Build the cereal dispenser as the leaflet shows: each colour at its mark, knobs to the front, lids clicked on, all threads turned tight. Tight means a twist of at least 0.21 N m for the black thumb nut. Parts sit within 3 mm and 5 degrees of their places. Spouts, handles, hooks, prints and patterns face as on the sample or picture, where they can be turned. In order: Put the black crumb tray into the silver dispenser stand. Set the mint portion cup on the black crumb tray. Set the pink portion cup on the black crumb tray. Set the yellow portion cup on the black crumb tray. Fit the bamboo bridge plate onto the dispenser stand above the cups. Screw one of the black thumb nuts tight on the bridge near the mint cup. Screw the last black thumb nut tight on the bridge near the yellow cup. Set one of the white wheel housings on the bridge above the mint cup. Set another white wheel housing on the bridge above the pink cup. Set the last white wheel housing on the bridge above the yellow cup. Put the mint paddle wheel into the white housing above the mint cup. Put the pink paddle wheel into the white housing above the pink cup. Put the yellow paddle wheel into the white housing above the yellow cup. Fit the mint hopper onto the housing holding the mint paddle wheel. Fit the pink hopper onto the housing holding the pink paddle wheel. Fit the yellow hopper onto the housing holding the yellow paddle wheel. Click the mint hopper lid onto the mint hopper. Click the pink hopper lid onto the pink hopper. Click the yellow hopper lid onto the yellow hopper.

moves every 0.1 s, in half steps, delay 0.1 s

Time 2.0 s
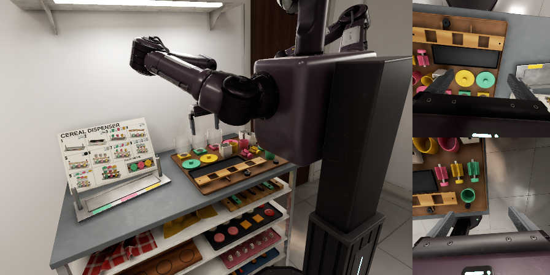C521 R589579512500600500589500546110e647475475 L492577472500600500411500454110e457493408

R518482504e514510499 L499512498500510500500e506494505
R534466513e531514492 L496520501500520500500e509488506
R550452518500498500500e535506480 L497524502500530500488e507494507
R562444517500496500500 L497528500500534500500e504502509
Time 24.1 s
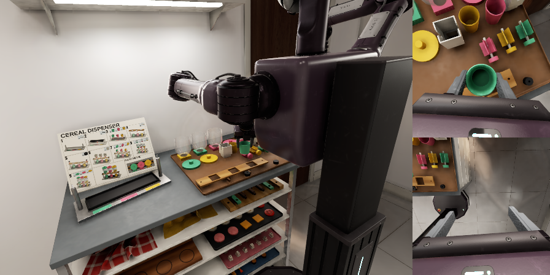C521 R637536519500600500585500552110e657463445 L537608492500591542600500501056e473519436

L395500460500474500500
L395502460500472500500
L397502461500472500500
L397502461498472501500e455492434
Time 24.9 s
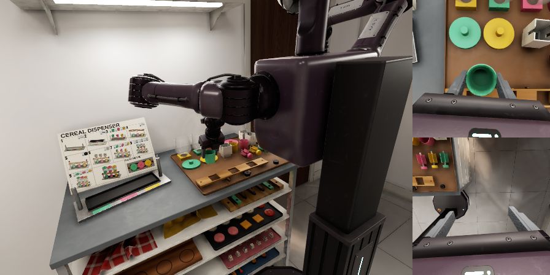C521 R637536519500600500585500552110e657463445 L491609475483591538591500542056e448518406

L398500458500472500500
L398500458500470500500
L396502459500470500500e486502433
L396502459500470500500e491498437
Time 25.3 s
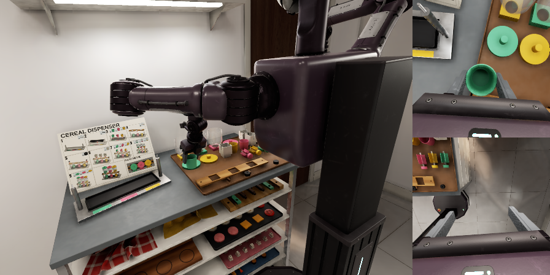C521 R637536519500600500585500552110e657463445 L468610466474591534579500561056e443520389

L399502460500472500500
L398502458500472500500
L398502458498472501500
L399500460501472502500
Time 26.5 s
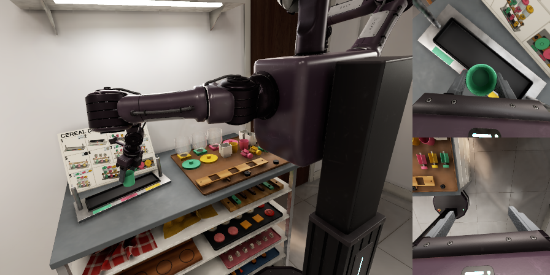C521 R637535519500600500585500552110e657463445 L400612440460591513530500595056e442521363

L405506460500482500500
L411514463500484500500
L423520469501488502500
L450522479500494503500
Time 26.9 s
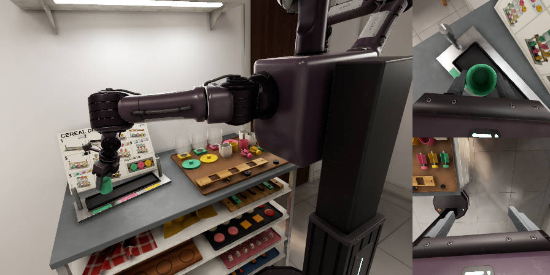C521 R637535519500600500585500552110e657463445 L379614432459591507516500599056e442523367

L477520489
L495512496
hold
hold
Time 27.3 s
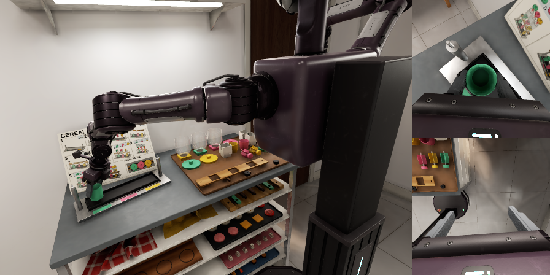C521 R636535519500600500585500552110e657463445 L371619429458591506514500599056e441525370

hold
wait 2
L506496501
hold
hold
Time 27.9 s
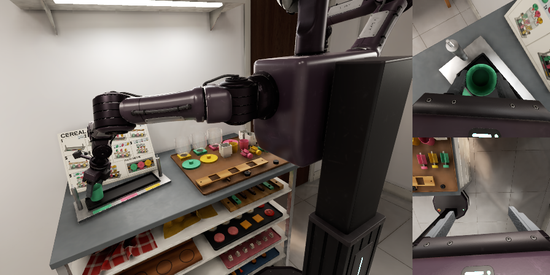C521 R637535519500600500585500552110e657463445 L371619429458591506514500599056e441525370

hold
L502500499
L502502499
L502504499
L502506499
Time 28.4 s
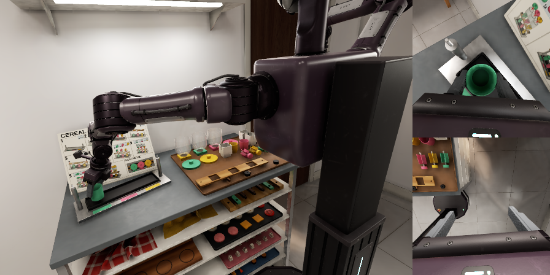C521 R637535519500600500585500552110e657463445 L372619429458591506514500599056e441525370

L503508500
L503508500
L502508499
L502510499
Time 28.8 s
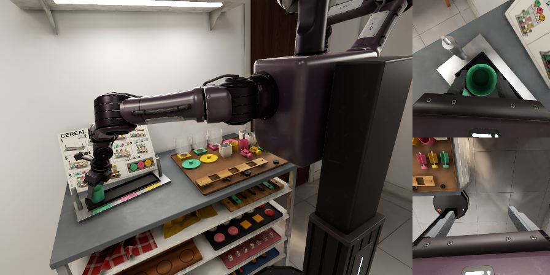C521 R637535519500600500585500552110e657463445 L372621430458591506514500599056e441525371

L502508499
L502506499
L503504498
hold
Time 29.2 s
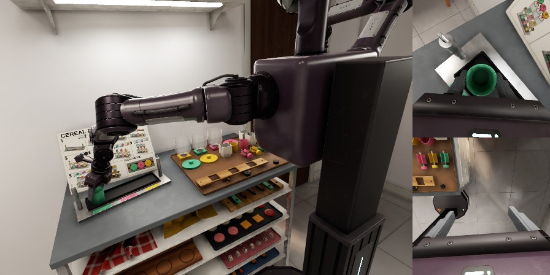C521 R637535519500600500585500552110e657463445 L371623430458590506514500599056e441526372

L503504498500500500500
hold
hold
L502498499
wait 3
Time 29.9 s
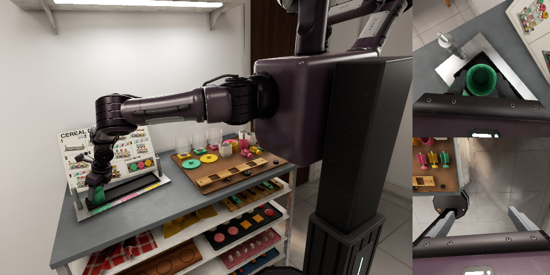C521 R637536519500600500585500552110e657463445 L371623430458590506514500599056e441526372

L502498499501500502514
hold
L502498499500500500500
hold
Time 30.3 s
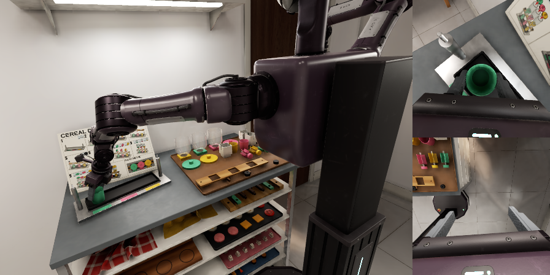C521 R637535519500600500585500552110e657463445 L371623430457590506514500599056e441526372

hold
hold
R503500498
L503490498
L503480498
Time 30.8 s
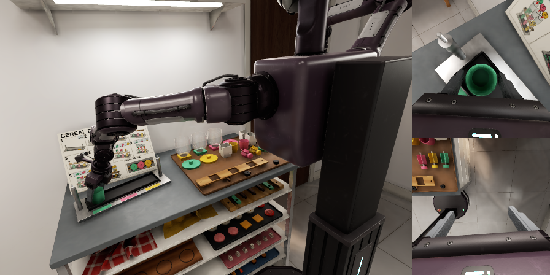C521 R637535519500600500585500552110e657463445 L371623430457590506514500599070e441526372

L504458499500502500500
L510432503500504500506
L531424512501510502500
L559432524500514503500
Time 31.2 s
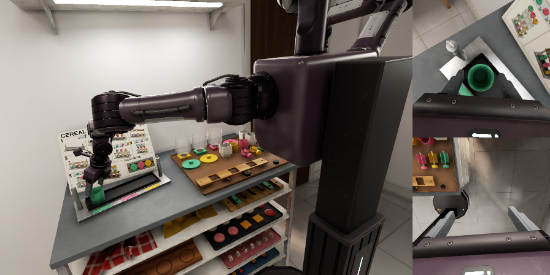C521 R637536519500600500585500552110e657463445 L372614430458590506515500599070e441523368

L582450535500518503500
L592466542501520502500
L596480544501520502500
L600488543500522503500
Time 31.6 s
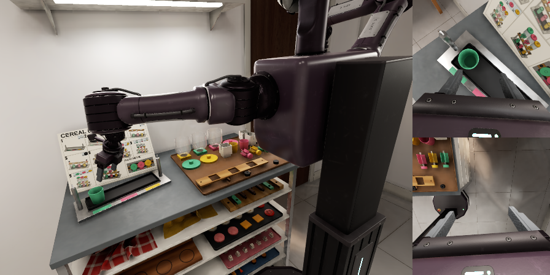C521 R637536519500600500585500552110e657463445 L388603437457589513528500596076e442521361

L600494543501524504500e499494506
L600498543502526503500e497494510
L602498545504526502500e496496515
L600500543501526502500e496496525
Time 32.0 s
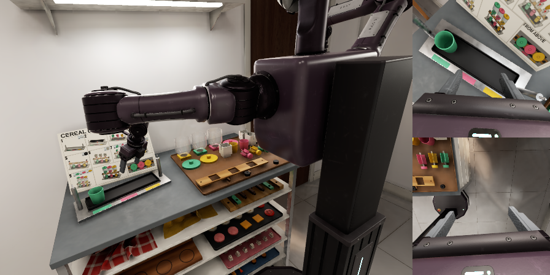C521 R637536519500600500585500552110e657463445 L410601447457588521545501589076e443521360

L600500546502528503500e495496531
L598502547502528503500e495496538
L598502547502528503500e497494544
L598500550504528502500
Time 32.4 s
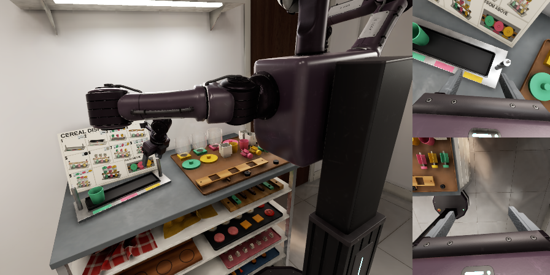C521 R637536519500600500585500552110e657463445 L432602457460586531562501578076e442520366

L598500553504530502500
L596500554504530502500
L594500555504530502500
L594500558504530502500e508492573
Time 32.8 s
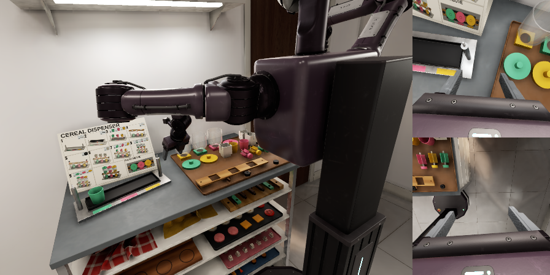C521 R637536519500600500585500552110e657463445 L453602469467585541578500563076e441519378

L594498558504530502500
L592498559504530502500
L591500560504530502500
L590500563504530499500
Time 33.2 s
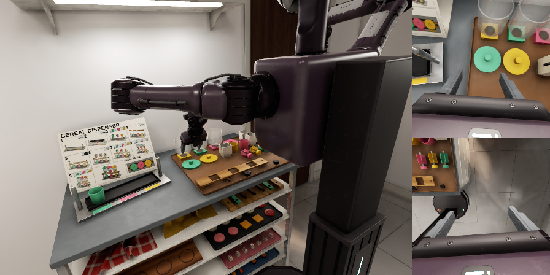C521 R637536519500600500585500552110e657463445 L474602482475583550590501543076e444519394

L589498564504530499500e527500572
L587500565506530501500e533496573
L585498567506528501500e535506569
L585498567504528499500e537510565
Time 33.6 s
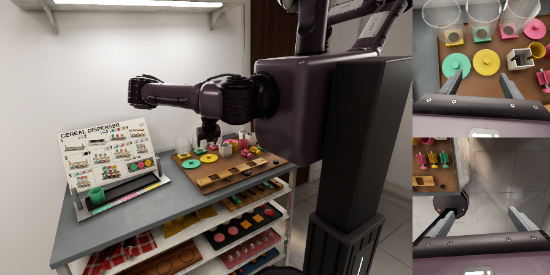C521 R637536519500600500585500552110e657463445 L494602497487581557598500522076e450519410

L584500568504528499500e541508564
L583498571506526501500e549508564
L582498569504524499500e552508558
L582498569504524499500
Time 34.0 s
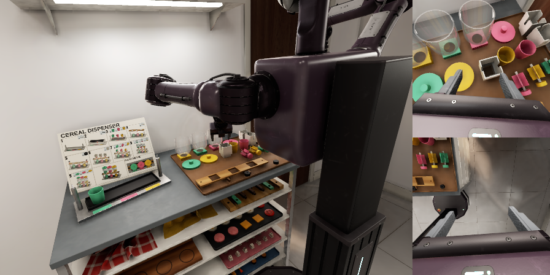C521 R637536519500600500585500552110e657463445 L513603513499580561600501501076e460520424

L579500569504524499500
L579504569504522499500
L579510569504520499500
L578518567504520499500
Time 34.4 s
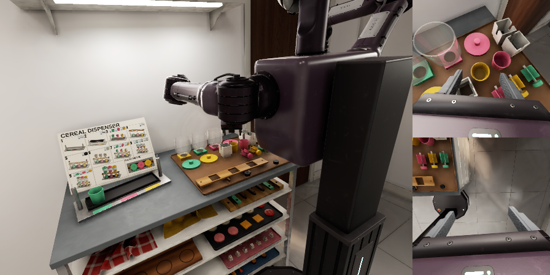C521 R637536519500600500585500552110e657463445 L531603529510578562599500483076e473523436

L568530560503518498500
L555544549502514499500
L535544531
L515534511502502499500
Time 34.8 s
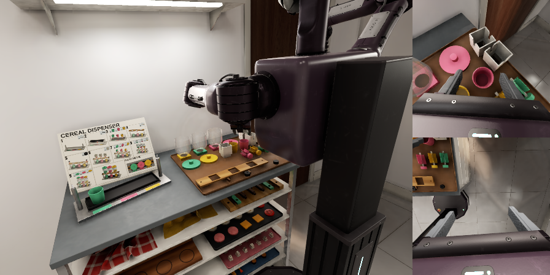C521 R637536519500600500585500552110e657463444 L547610542519577561595500470076e489530444

L500520500
hold
hold
hold
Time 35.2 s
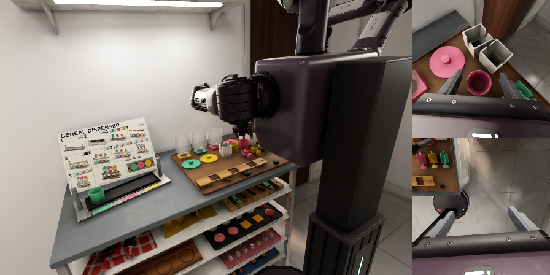C521 R637536519500600500585500552110e657463444 L549615544520577561595500469076e493533445

hold
hold
hold
L496498495
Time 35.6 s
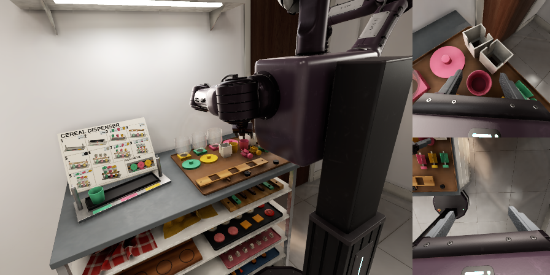C521 R637536519500600500585500552110e657463444 L549615544520577561595500469076e493533445

L495498494
hold
hold
L499508498
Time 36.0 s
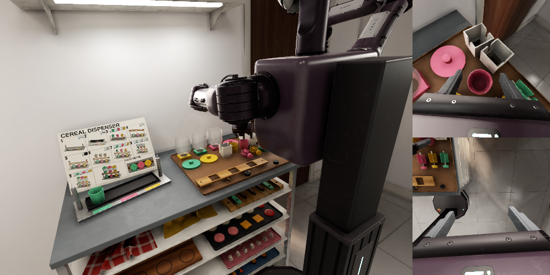C521 R637536519500600500585500552110e657463444 L548616544520577561595500469076e492533445

L499518498
L499530498
L498538497
L498534497
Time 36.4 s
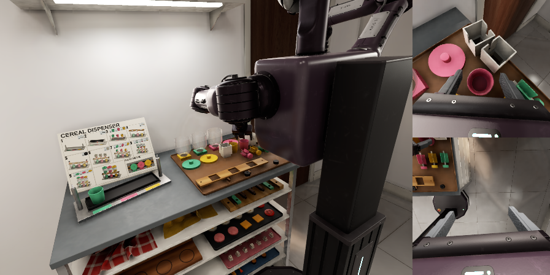C521 R637536519500600500585500552110e657463444 L548620544520577561595500469076e494536445

L499524496
hold
L499502496
hold
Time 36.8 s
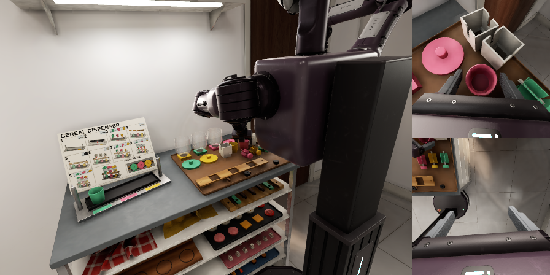C521 R637536519500600500585500552110e657463444 L548625544520577561595500469076e495539445

L498498497500500500475
hold
hold
L500498497
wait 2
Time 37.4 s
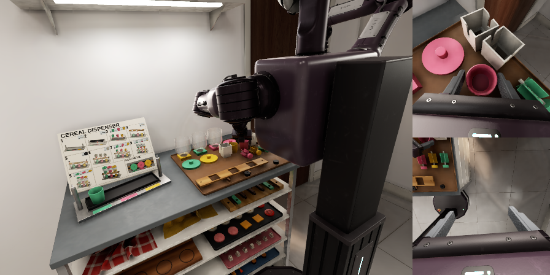C521 R637536519500600500585500552110e657463444 L548625544520577561595500469058e495539445

hold
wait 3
L498486497
L498468497
L496442495500494500500
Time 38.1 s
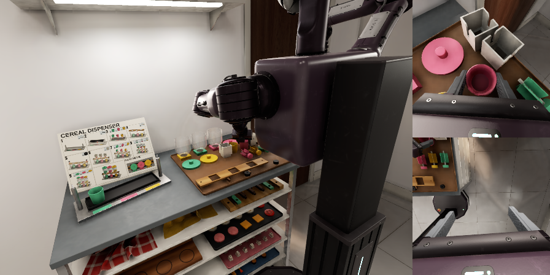C521 R637536519500600500585500552110e657463444 L548625544520577561595500469056e495539445

L492420489500488500500
L482408476500484500500e473444497
L473406463500482500500
L461416449500478500500
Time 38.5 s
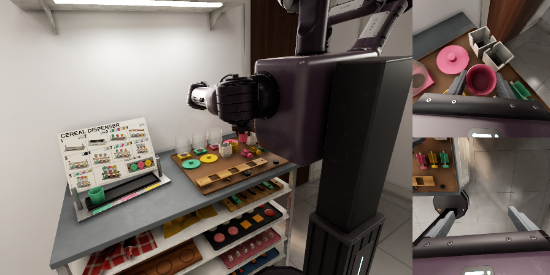C521 R637536519500600500585500552110e657463444 L546609542515577562597500477056e489529444

L449434433500476500500
L442454423500476500500
L437470417500476500500
L437484413498474501500
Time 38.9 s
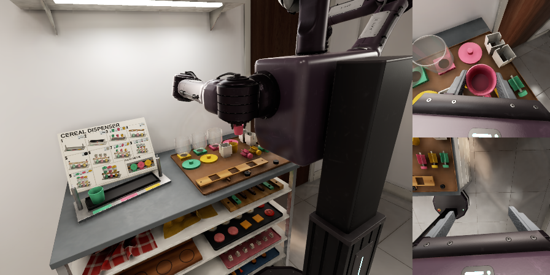C521 R637536519500600500585500552110e658463445 L536594529504576565600500494056e476520438

L434494409498472501500
L434502409500472500500
L434508409500470500500e464500467
L432514409498468501500e472500471
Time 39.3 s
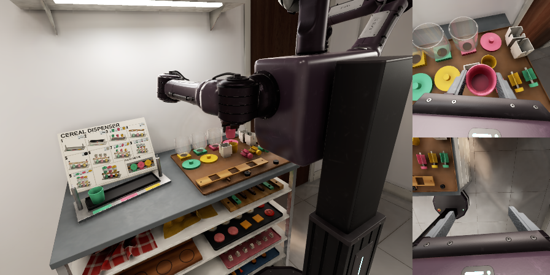C521 R637536519500600500585500552110e658463445 L522592510492576564599500513056e465519429

L428516411498468501500e472502468
L425516416498470501500e474486467
L421518419498468501500e482464471
L418516421500468500500e484458472
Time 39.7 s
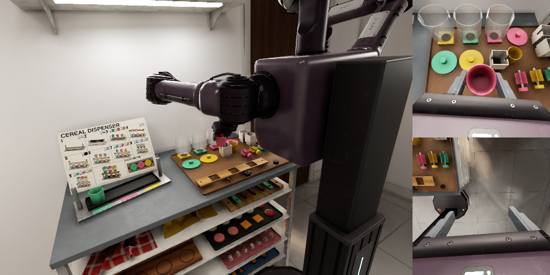C521 R637536519500600500585500552110e657463445 L507595492477576561594500535056e458518422

L415516423500468500500e484458467
L411516429499468498500e479476461
L409514435497468500500e472494451
L405514440498468501500e469504443
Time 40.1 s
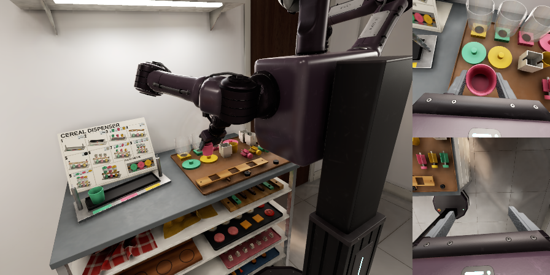C521 R637536519500600500585500552110e657463445 L489598476464576554582499557056e453510413

L403514444500468500500
L402516447500470500500
L402514453500470500500
L399514460500470500500
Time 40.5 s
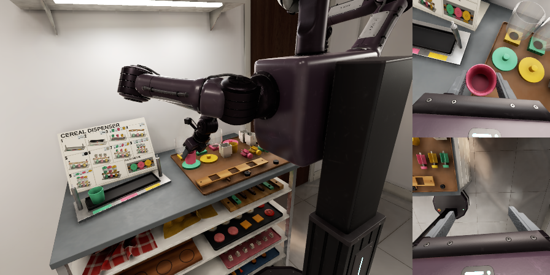C521 R637536519500600500585500552110e657463445 L467602464452577543567500574056e446511399

L397512463500472500500
L396512469500472500500
L395512475501472502500
L396512476501474502500e492524459
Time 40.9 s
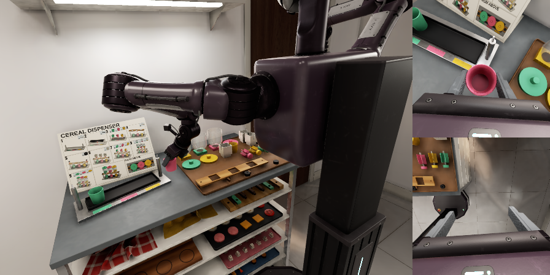C521 R637536519500600500585500552110e657463445 L445605456444577531548500587056e442515383

L396512476500476500500e496522461
L396512476500476500500
L398512478501478502500
L399512480501480502500
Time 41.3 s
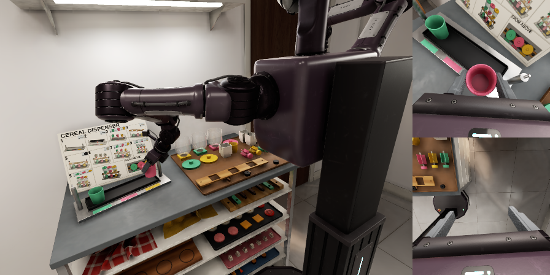C521 R637536519500600500585500552110e657463445 L421608452439577520531500595056e441519375

L400516478500480500500
L410524481500484500500
L425530485501488502500
L453530490
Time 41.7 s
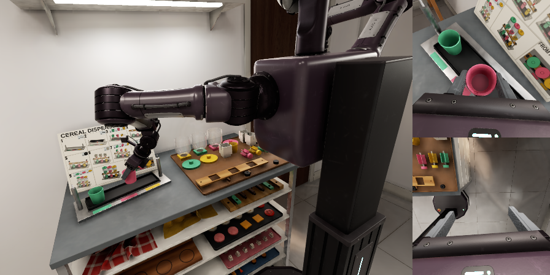C521 R637536519500600500585500552110e657463445 L399613447437577510516500599056e441521374

L478524494
L495512496
hold
hold
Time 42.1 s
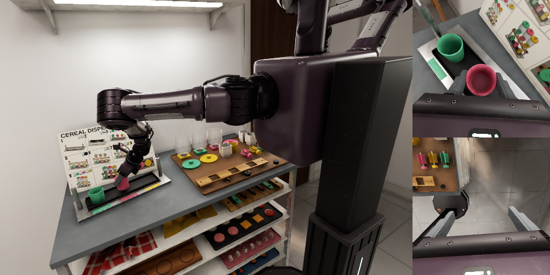C521 R637536519500600500585500552110e657463445 L392618446436576509514500599056e441523375

hold
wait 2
L503498500
hold
L504498499
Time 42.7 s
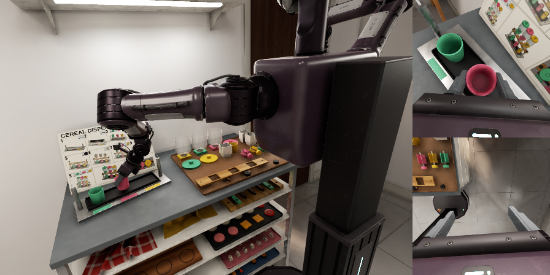C521 R637536519500600500585500552110e657463445 L392618446436576509514500599056e441523376

hold
hold
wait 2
L500502500
L500504500499500498500
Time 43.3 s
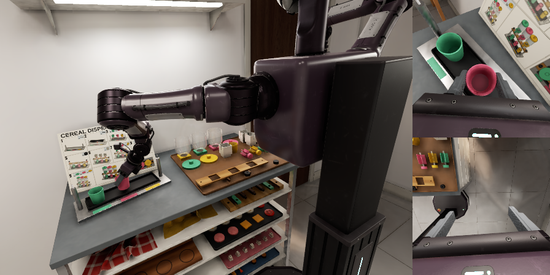C521 R637536519500600500585500552110e657463445 L393618446436576509514500599056e441523376

L500508500
L500508497
L502510496
L500510497
